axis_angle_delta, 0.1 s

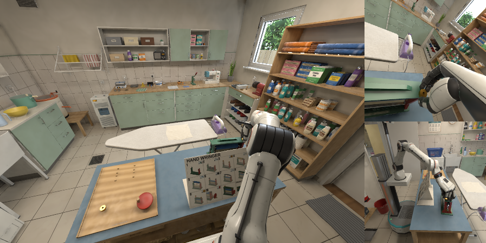R 646 -490 204, -1 0 -100, 82 -57 0, 22, tips 19 45 177, 34 86 178, 10 89 179, -14 60 88, -31 58 79. Base. Camera 29 135 816, 83 -18 -53, -21 -98 0

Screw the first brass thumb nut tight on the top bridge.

position: 0.0 0.0 0.0; rotation: 0.87 0.28 -0.41 0.1; gripper: 0.6; thumb: 0.9 1.0 -0.3; index: -0.8 -0.2 -0.2; middle: -0.5 -1.1 -0.2; ring: 0.0 0.0 0.0; little: 0.0 0.0 0.0
base: 0.0 0.0 0.0
